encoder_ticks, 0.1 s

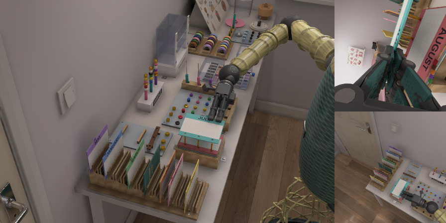R joints 57 71 107 137 -43 -22 23, 502 -62 145, 9 97 -21, -3 -21 -98, 2. Torso joints 562. Base. Camera 425 1062 1091, 17 -75 -64, -97 -23 1
2694,2859,3260,3604,1554,1795,2314,2,562,0,0,2048

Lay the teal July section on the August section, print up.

2686,2857,3258,3601,1556,1797,2302,0,562,0,0,2048
